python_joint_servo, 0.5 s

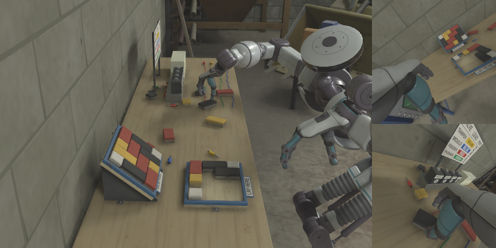R joints 151 78 -106 125 61 -98 95, 645 -453 73, 0 0 -100, 62 -79 0, 66, tips 21 15 153, 30 101 154, 6 101 154. L joints -34 73 118 114 99 -98 9, 414 624 291, 0 0 -100, -100 0 0, 119, tips 21 14 152, 30 -130 154, 6 -130 154. Torso joints 270. Base. Camera 791 1681 914, -1 -90 -43, -100 1 0
right.servo_j([2.630, 1.356, -1.848, 2.183, 1.071, -1.711, 1.661])
right.gripper.move(0.066)
right.move_thumb(0.021, 0.015, 0.153)
right.move_index(0.030, 0.101, 0.154)
right.move_middle(0.006, 0.101, 0.154)
left.servo_j([-0.591, 1.269, 2.058, 1.995, 1.734, -1.710, 0.156])
left.gripper.move(0.119)
left.move_thumb(0.021, 0.014, 0.152)
left.move_index(0.030, -0.130, 0.154)
left.move_middle(0.006, -0.130, 0.154)
torso.move(0.270)
base.move(0.000, 0.000, 0.000)

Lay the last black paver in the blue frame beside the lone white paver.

right.servo_j([2.598, 1.359, -1.857, 2.196, 1.042, -1.693, 1.684])
right.gripper.move(0.058)
right.move_thumb(0.021, 0.020, 0.153)
right.move_index(0.030, 0.096, 0.154)
right.move_middle(0.006, 0.096, 0.154)
left.servo_j([-0.591, 1.270, 2.059, 1.995, 1.734, -1.711, 0.156])
